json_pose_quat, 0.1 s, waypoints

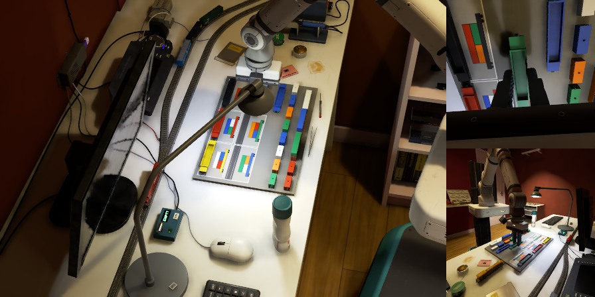R 634 -67 49, 0 0 -100, -98 -21 0, 19. Base. Camera 68 1209 1421, 31 -59 -75, -90 -43 -4
{"arm": {"position": [0.634, -0.067, 0.049], "rotation": [0.001, -0.779, 0.628, -0.001], "gripper": 0.019}, "base": [0.000, 0.000, 0.000]}

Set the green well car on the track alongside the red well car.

{"arm": {"position": [0.641, 0.009, 0.036], "gripper": 0.016}, "base": [-0.001, 0.000, 0.000]}
